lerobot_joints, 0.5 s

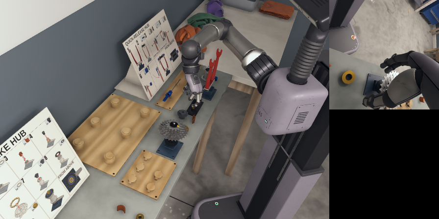R joints 135 83 56 130 -62 -82 -66, 331 -201 1005, 16 -21 -96, -31 92 -25, 58, tips 12 4 105, 20 75 106, 5 74 105, -8 34 55. Torso joints 769. Base. Camera 790 721 1816, -27 -70 -66, -96 28 10
{"j1.pos": 134.9, "j2.pos": 83.5, "j3.pos": 56.1, "j4.pos": 130.0, "j5.pos": -61.5, "j6.pos": -81.5, "j7.pos": -65.6, "grip.pos": 72, "thumb_x.pos": 12.5, "thumb_y.pos": 3.6, "thumb_z.pos": 104.8, "index_x.pos": 19.7, "index_y.pos": 74.8, "index_z.pos": 105.6, "middle_x.pos": 5.2, "middle_y.pos": 74.3, "middle_z.pos": 105.3, "ring_x.pos": -8.4, "ring_y.pos": 33.7, "ring_z.pos": 55.4, "t1.pos": 768.9, "forward.pos": 0.0, "left.pos": 0.0, "turn_left.pos": 0.0}

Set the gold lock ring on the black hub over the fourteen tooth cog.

{"j1.pos": 126.6, "j2.pos": 77.0, "j3.pos": 51.3, "j4.pos": 123.4, "j5.pos": -56.9, "j6.pos": -81.3, "j7.pos": -93.6, "grip.pos": 72, "thumb_x.pos": 12.6, "thumb_y.pos": 3.7, "thumb_z.pos": 104.9, "index_x.pos": 19.7, "index_y.pos": 75.0, "index_z.pos": 105.6, "middle_x.pos": 5.1, "middle_y.pos": 74.2, "middle_z.pos": 105.2, "ring_x.pos": -8.4, "ring_y.pos": 33.6, "ring_z.pos": 55.4, "t1.pos": 768.9, "forward.pos": 0.1, "left.pos": 0.1, "turn_left.pos": 0.0}
